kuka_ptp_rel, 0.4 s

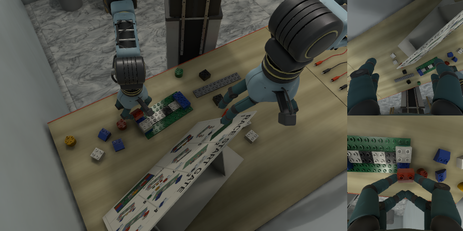R joints -18 2 -7 117 -5 -104 60, 292 -225 77, -10 -9 -99, 59 -81 2, 25, tips 19 -19 130, 19 22 131, -19 5 125, -19 -5 125. L joints 74 25 -71 96 -103 104 -23, 462 62 331, 0 0 -100, -2 -100 0, 112, tips 19 66 131, 19 -66 131, -19 -66 131, -19 66 131. Torso joints 842. Base. Camera 715 -125 792, -48 3 -88, 6 100 0

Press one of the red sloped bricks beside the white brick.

R: PTP_REL {A1 -0.10, A2 -0.44, A3 -0.04, A4 -2.55, A5 -0.31, A6 2.71, A7 1.03}
R: GRIP(10.0)
L: PTP_REL {A1 -0.02, A2 0.09, A3 0.02, A4 0.09, A5 0.01, A6 -0.01, A7 -0.01}
